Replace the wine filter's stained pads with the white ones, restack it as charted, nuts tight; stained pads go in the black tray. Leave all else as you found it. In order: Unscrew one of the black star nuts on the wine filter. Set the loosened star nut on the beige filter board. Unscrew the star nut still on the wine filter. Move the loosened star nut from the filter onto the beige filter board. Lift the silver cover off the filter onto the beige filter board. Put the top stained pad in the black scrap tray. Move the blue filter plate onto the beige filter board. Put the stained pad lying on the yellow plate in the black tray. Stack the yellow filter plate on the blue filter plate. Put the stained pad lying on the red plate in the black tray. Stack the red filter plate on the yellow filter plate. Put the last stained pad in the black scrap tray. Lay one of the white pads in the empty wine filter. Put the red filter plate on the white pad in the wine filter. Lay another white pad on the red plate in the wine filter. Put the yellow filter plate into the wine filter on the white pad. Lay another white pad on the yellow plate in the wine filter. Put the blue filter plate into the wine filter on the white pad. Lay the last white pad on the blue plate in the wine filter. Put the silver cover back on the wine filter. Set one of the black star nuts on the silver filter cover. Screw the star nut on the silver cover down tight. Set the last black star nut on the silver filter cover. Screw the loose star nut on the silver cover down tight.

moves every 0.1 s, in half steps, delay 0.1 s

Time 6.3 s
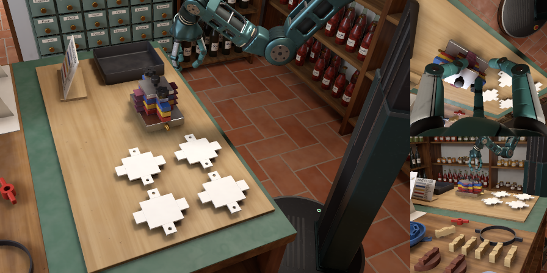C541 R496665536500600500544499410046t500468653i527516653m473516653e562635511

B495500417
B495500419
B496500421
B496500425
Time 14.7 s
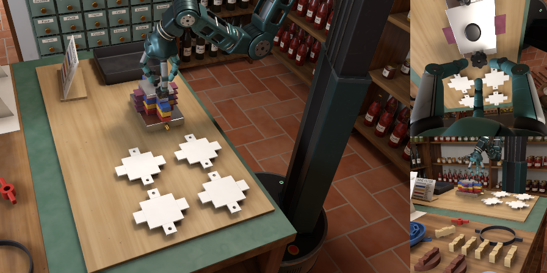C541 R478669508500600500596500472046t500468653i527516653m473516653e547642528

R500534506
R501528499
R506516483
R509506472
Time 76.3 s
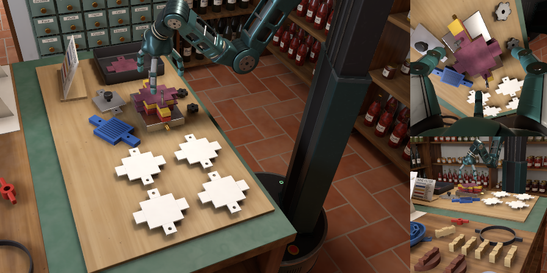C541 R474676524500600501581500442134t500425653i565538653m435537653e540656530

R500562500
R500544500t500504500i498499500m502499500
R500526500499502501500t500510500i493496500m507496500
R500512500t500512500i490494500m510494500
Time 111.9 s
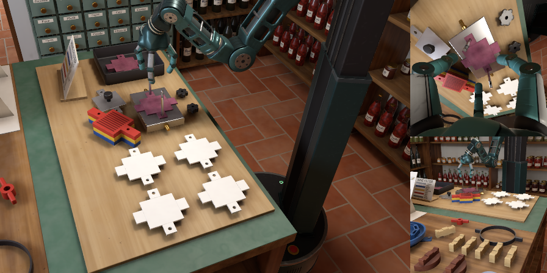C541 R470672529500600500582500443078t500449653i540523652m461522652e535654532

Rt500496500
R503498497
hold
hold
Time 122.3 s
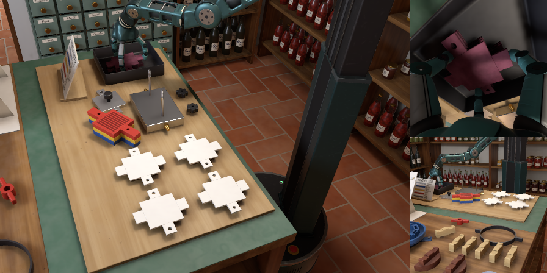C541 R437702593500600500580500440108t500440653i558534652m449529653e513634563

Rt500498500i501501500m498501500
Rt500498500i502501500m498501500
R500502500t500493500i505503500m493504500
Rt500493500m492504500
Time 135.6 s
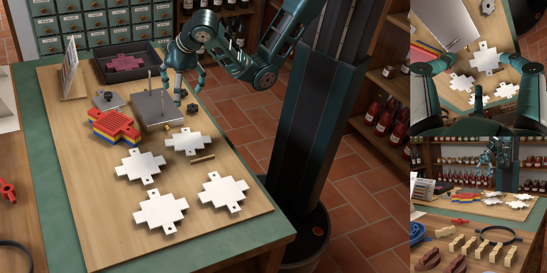C541 R493670498500600500581500442092t500445652i547527653m453527653e551657509

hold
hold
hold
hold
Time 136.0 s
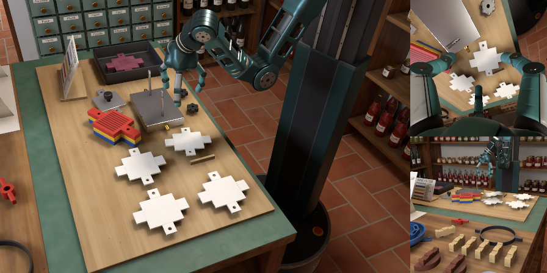C541 R493670498500600500581500442093t500445653i548528653m453527653e551657509

R501496499500484500500t500494500i505503500m495503500
R501492499500470500500t500489500i509505500m490506500
R503494497500468500500t500485500i513508500m486508500
R504502493500474500500t500489500
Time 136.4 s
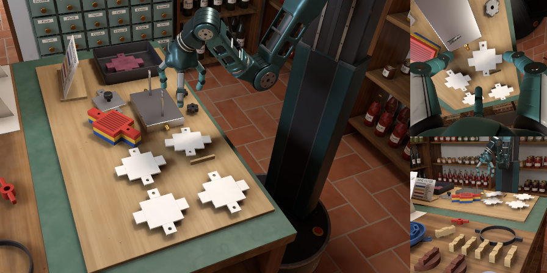C541 R493669498500600500588500453108t500437653i554531653m446531653e552657509

R513520485500496500500m494503499
R519536476500518500500
R520550472500532500500
R519554473500536500500
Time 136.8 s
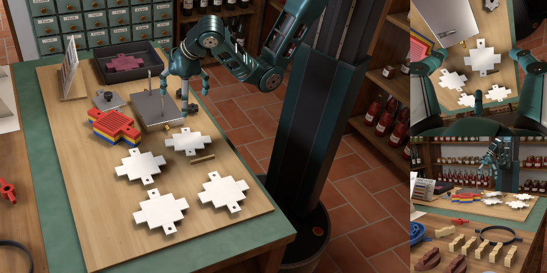C541 R496674494500600500588500452126t500429653i562536653m439535653e555658510

R520560475500536500500
R520560475500536500500
R517554478500534500500
R512544483500530500500
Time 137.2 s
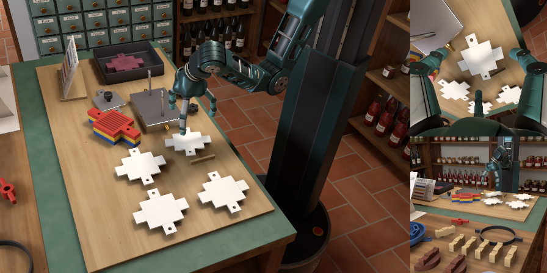C541 R500687488500600500572500430126t500429653i562536653m438536652e561660509

R506526492500520500500
hold
hold
hold
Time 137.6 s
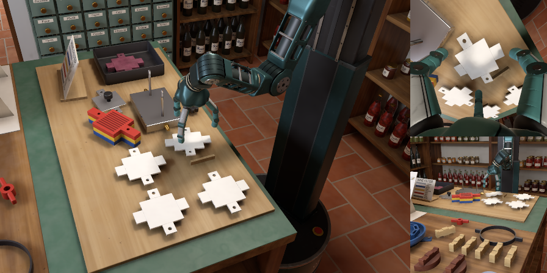C541 R502692487500600501563500422126t500429653i562536653m438536652e562660508

hold
hold
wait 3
R500516500486500494500
R500530500475500488500
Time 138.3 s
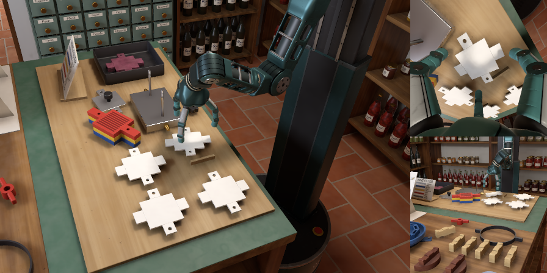C541 R501692487501600499563499422126t500429653i562536653m438536652e562660508

R503536500480500491500
R503534497
R503534494
R503532494t500504500i498499500m503498500
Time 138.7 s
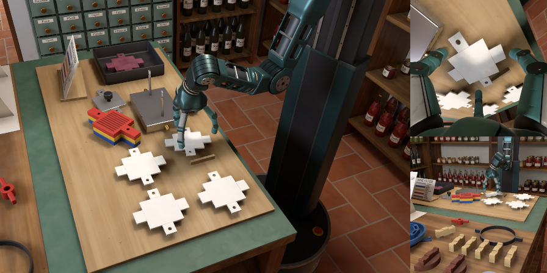C541 R502699486506599488563487423126t500429653i562536653m438536652e563661512

R501528496t500510500i493496500m508496500
R501520499t500512500i490494500m511494500
R500510500i490494500m511494500
Rt500505500i501500500m501500500
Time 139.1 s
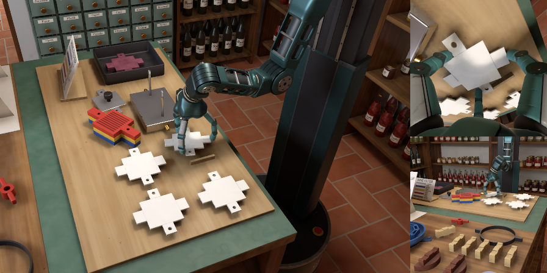C541 R502704485506599488563487423112t500438653i557533652m445532652e564662512

Rt500505500
Rt500497500i493496501m506497501
Rt500501501i486492501m512493501
Rt500505501i483490501m516491500
hold
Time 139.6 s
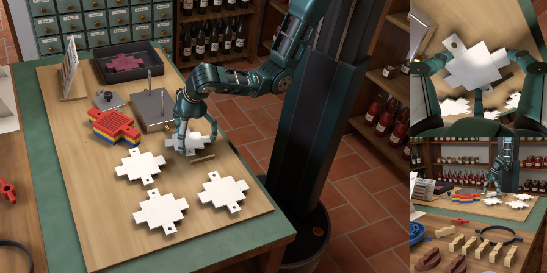C541 R502705485506599488563487423111t500437653i558533652m447531653e564662512

Rt500506500
Ri483490501
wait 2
R501492501
R501482501
R500476500
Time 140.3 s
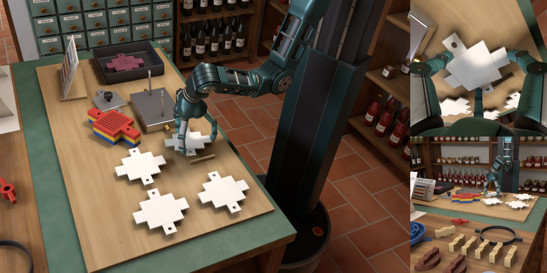C541 R502704485506599488563487423108t500439653i558533652m449530653e564662512

R499476499
R499474499506500503500t500514499i488493498m514492498
R500472497514500506500t500516499i492495498m515491498
R503470497515500507500t500513499i493496498m510494499
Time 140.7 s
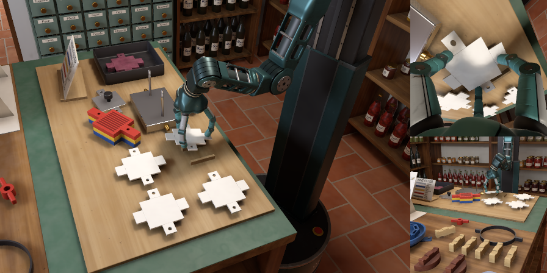C541 R502699485505599490563489423087t500442653i540523653m456525652e563661511

R501472499515500507500t500495500i511506501m489506501
R500484500
hold
R500500500
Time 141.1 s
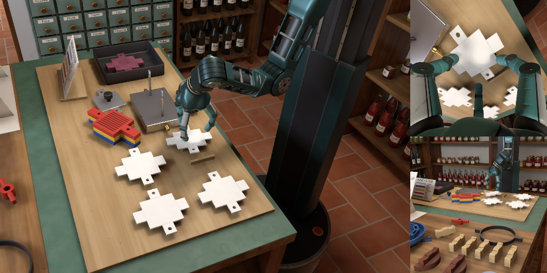C541 R502693485500600500563500422085t500447652i543525653m457525652e562660509

hold
R500500500
hold
hold
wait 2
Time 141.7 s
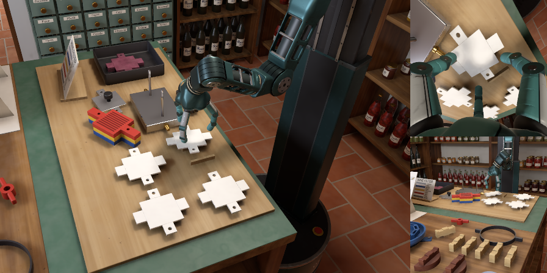C541 R502693485500600500563500422094t500445652i547527653m452528652e562660508

R503504506493494498500t500497500i503502500m497502500
R506510509486490497500t500491500i508505500m492504500
R507512513483488497500t500486500i512507500m488507500
R505510511484488498500t500487500i511507499m489506500
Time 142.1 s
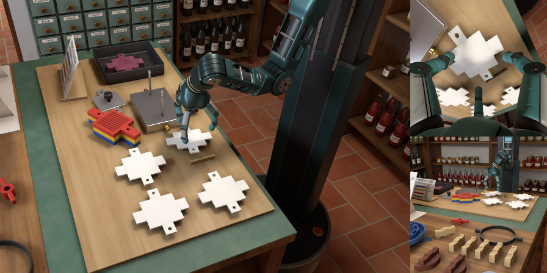C541 R503695486502600493567494426105t500439652i552530653m448530653e564661511

R503510509490492498500
R501512501
R501516499
R499516499
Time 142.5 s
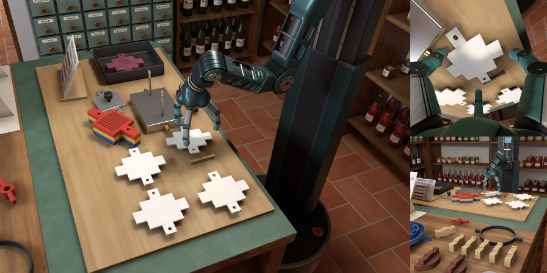C541 R504697488504599487570488430125t500429652i561535652m439535653e566662514

R500514500
R500512500
R500516500
R500520500
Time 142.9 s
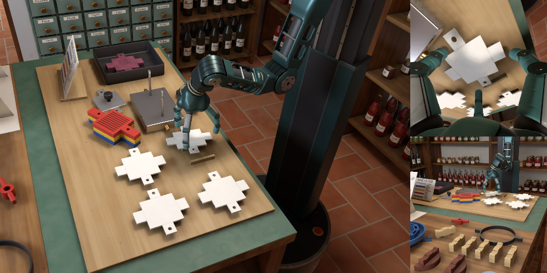C541 R504700488503599487570489430125t500429652i561535652m439535653e567663515

R500518500
R500514500
R500512500
R500508500
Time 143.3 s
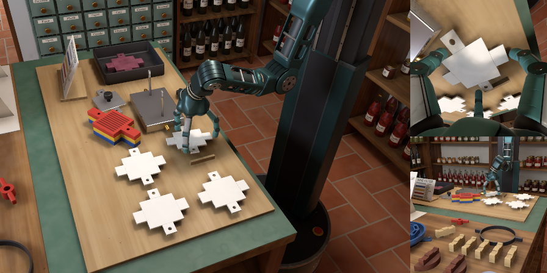C541 R504704488504599487570489430125t500429652i561535652m439535653e568663515

R501502496
R503502492500498500500
R506500489500496500500
R506500486500496500500t500501500
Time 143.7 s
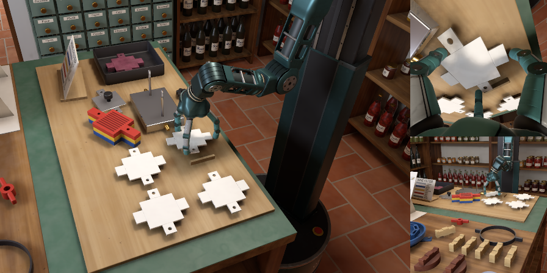C541 R504705487503599488571489430126t500428652i561535652m439535653e569663515

R509500483500494500500
R510498479500492500500
R512498475499492499500
R513496473500492500500
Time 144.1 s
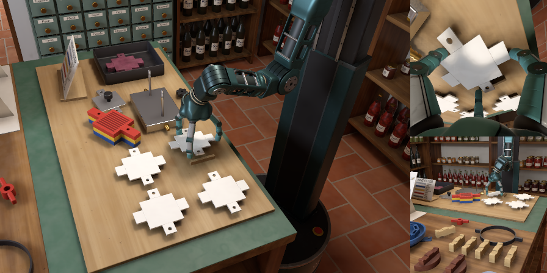C541 R506705483504599488574489434125t500429652i561535652m439535653e569663514

R515498472503492500500
R515500472504492501500
R513500473508492503500
R513502473511492506500
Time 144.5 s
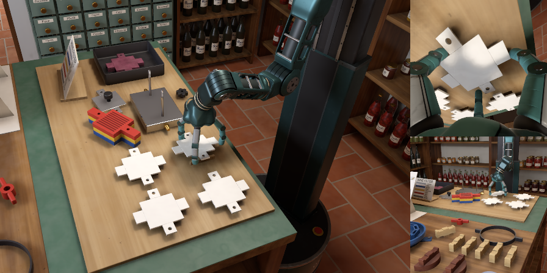C541 R509704477504600491578491438125t500429652i561535652m439535653e569663512

R510504476511492506500
R507506485511494506500
R501504496
R497502506503500500500
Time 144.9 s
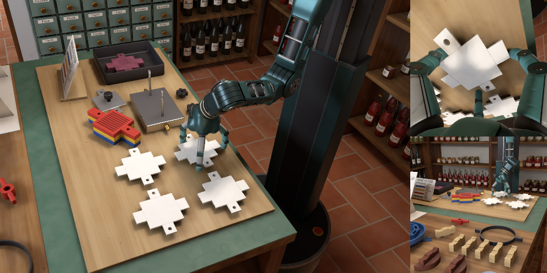C541 R511705473500600500581500442125t500429652i561535652m439535653e570662510

R496500510
R497500508
hold
R500500503
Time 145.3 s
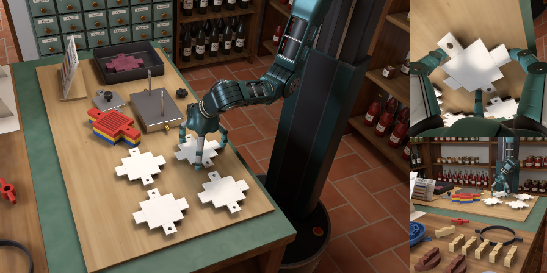C541 R510705474500600500581500441125t500429652i561535652m439535653e570662510

hold
hold
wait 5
R500498503500492500500t500503500i497498500m502499500
R498498507500486500500t500508500i492495500m507496500
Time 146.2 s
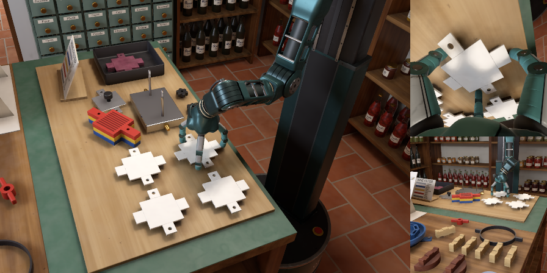C541 R510705475500600500581500441125t500429652i561535652m439535653e570662510

R498500507500490500500t500512500i488493500m510494500
R499500501500496500500t500510500i489494500m510494500
Rt500508500i499500501m499501500
Rt500498501i492496502m504498501
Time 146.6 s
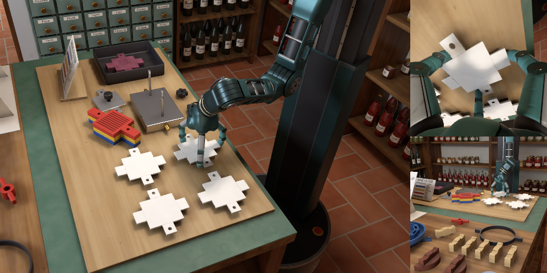C541 R510705476500600500585500447112t500437652i557533652m445532652e571663511

Rt500501501i486492501m510495501
Rt500506501i482490500m515491500
Ri483490500
hold
hold
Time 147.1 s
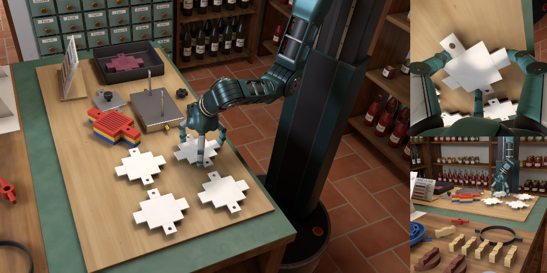C541 R510705475500600500585500447109t500437653i557533652m448530653e571663511

hold
hold
R501502501
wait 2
R501484501
R500464503
R494440506
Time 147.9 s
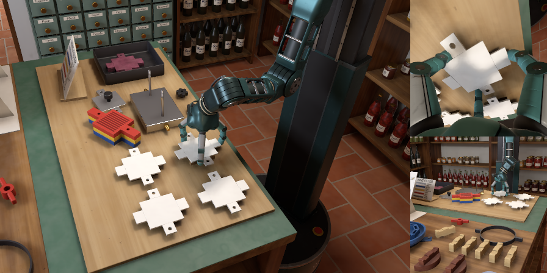C541 R510703476500600500585500447109t500438653i557533652m448530653e571663511

R487422515
R478412529
R468414542500502500500
R458420554
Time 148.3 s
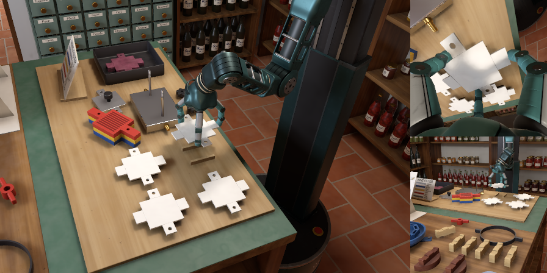C541 R507686480500600500585500447109t500438653i557533652m448530653e566661509

R451428564501502499500
R446440571501504499500
R444450577
R441460580501504501500
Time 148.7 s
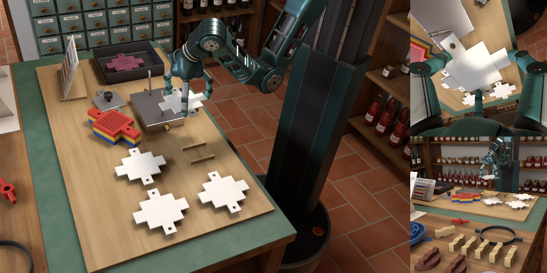C541 R496672495501600500583499445109t500438653i557533652m448530653e555658508

R439468581501504501500
R436482584500504500500
R436494584500504500500
R445514575
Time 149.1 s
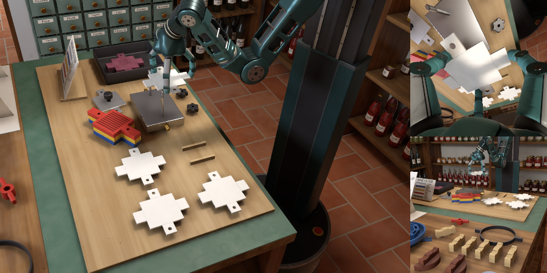C541 R483666512501600500582499443109t500438653i557533652m448530653e544654513

R455530563501502501500
R472538538
R488534514500502503500
R499522501
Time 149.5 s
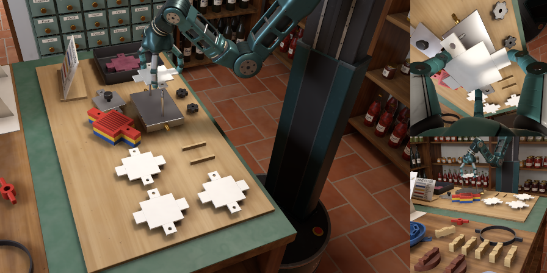C541 R474672524501600500581499442109t500438653i557533652m448530653e541653520

R500508500
hold
hold
hold
hold
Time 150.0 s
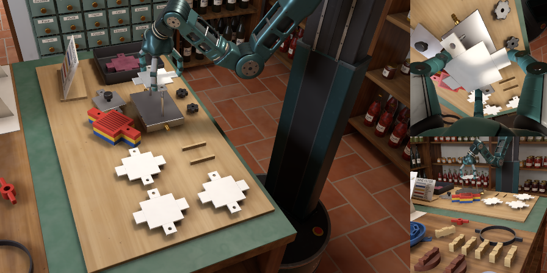C541 R474674524500600500581500441109t500438653i557533652m448530653e542654520

R501498499
hold
hold
hold
R499504501
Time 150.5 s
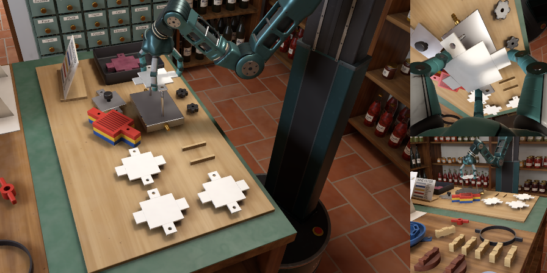C541 R474674524500600500581500441109t500438653i557533652m448530653e542654520

R499508499
R500512500
R500514500
R500510500
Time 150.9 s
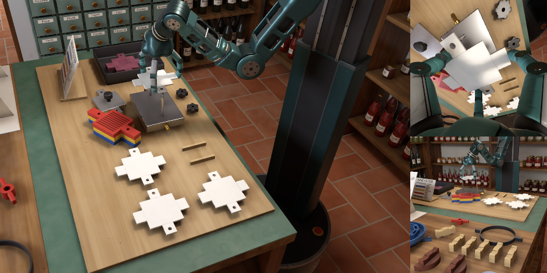C541 R474676524500600500581500441109t500438653i557533652m448530653e543654520

hold
hold
R500520500
R500540500
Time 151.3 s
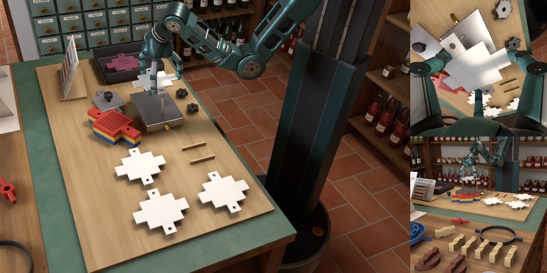C541 R474677524500600500581500441109t500438653i557533652m448530653e544654520

R500556500
R500562500
R501564499
R499560499t500503500m503498500
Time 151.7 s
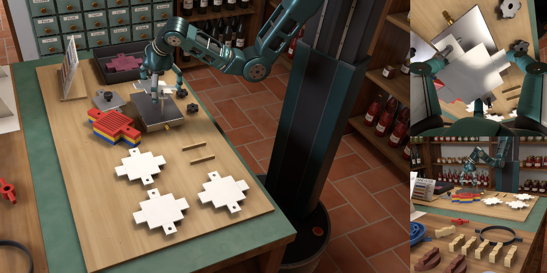C541 R474689524500600500581500441099t500440653i554531652m457525653e548657521

R500550500t500498500i494496501m496503501
R500534500t500489500i510506501m484509501
R500518500t500484499i518510500m478513500
Rt500486499i518510499m481511499
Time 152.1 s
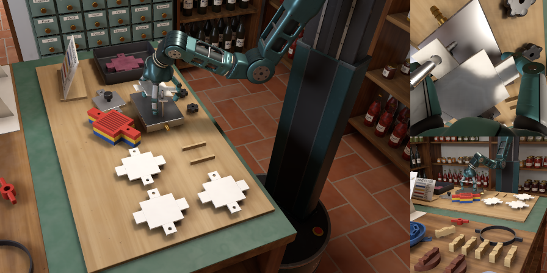C541 R474698524500600500581500441106t500435653i552530654m449530654e551658521

Ri510506499m485509498
Rm494504498
Rm500500499
Rt500501500m502499500
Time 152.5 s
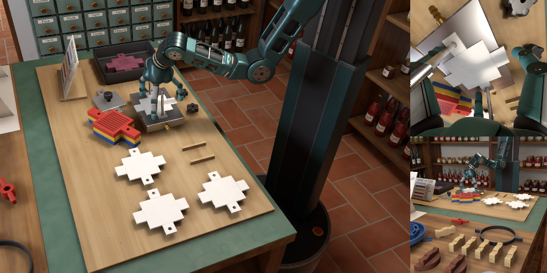C541 R474699524500600500581500441137t500424652i565538653m432539652e552658521

R500496500t500507500i498499500m503498501
R496480499500498500500t500506500i496498500m506497501
R492464494500496500500
R472462477500488500500i497498500
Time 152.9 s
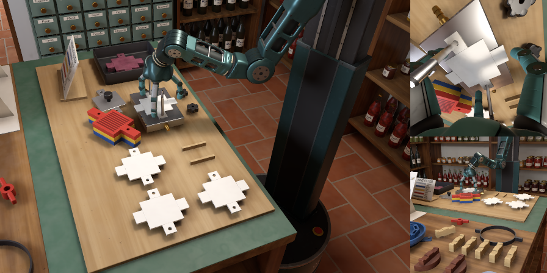C541 R474696524500600500581500442127t500430652i563536653m437536653e551658521

R454470458501478499500t500499501i497498501m503499501
R439480445500470500500t500504501i492495501m508496501
R432488441500468500500t500499500i501500500m499500500
R430492439500466500500t500503500i496498500m504498500
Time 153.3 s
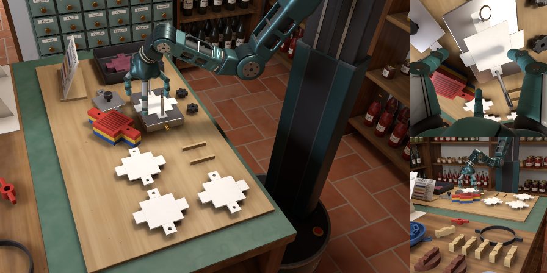C541 R463690515500600500590500457117t500431653i557533653m443533654e542654518

R432492438499466501500t500499499i503502499m497502499
R432496438499468501500
R436498442500470503500
R446498452500474503500
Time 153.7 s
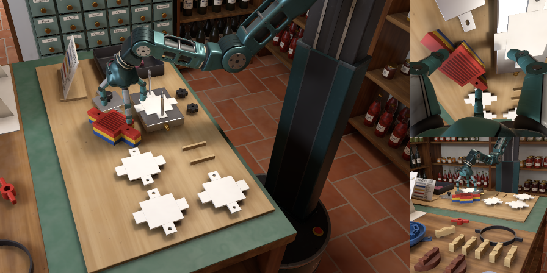C541 R448689501501600501598499480121t500431652i559534653m441534653e530644513

R461500465499480501500
R480500483
hold
hold
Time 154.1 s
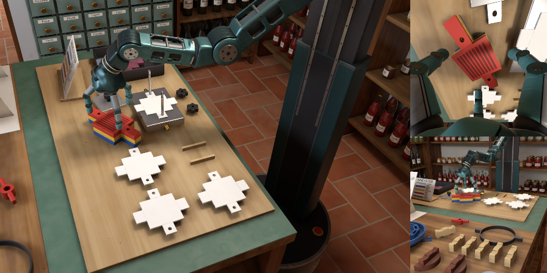C541 R441689495501600501600500492122t500431652i560534652m440535653e523636509

hold
hold
R499500501
R499502501
hold
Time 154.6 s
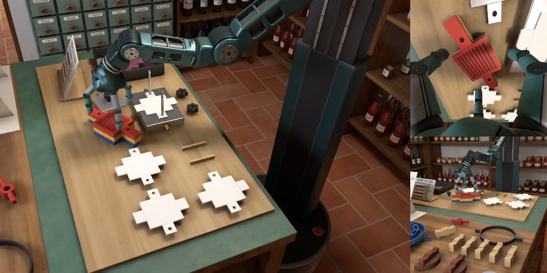C541 R441689495500600500600500491122t500431652i560534652m440535653e523637510

hold
R500498500
hold
R500510500
R501528499500498500500
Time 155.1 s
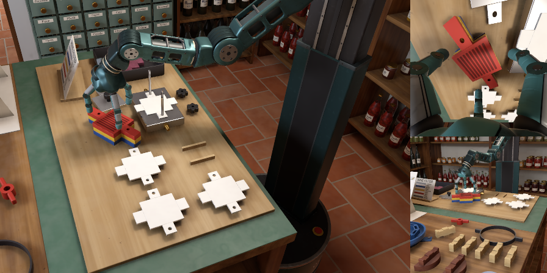C541 R441689495500600500600500491122t500431652i560534652m440535653e523637510

R503540497t500508500i495497500m504497500
R500540497t500513500i490494500m509495500
R500530500t500512500i490494500m510494500
R500512500i490494500m510494500
